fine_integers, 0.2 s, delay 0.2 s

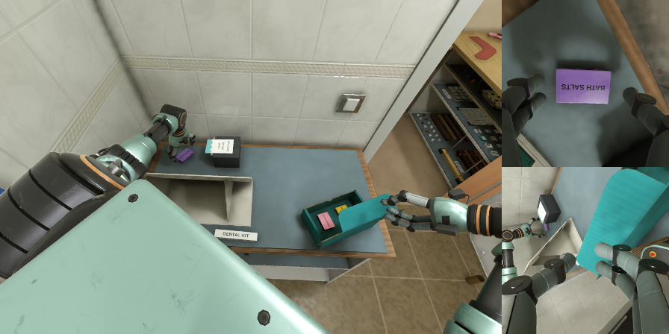R 525 -80 282, 0 75 -66, -1 -66 -75, 21, tips 0 -19 146, 12 18 147, -12 19 147. L 426 665 58, 5 20 -98, 100 0 6, 86, tips 0 51 146, 12 -52 147, -12 -52 147. Base. Head 38 54. Camera 112 47 805, 46 36 -81, 61 -79 0
52491,-7996,28230,-22878,76,24,2083,0,-1939,14555,1151,1841,14688,-1152,1868,14695,42635,66475,5771,-21356,-21428,-2765,8592,0,5102,14588,1151,-5171,14689,-1151,-5229,14676,0,0,0,6619,9427

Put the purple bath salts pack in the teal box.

52439,-8020,28255,-22866,72,23,2120,0,-1953,14556,1152,1866,14699,-1152,1884,14674,42560,66426,3227,-21346,-21408,-2807,7734,0,4831,14589,1151,-4536,14686,-1152,-4458,14673,18,-18,0,6615,9427
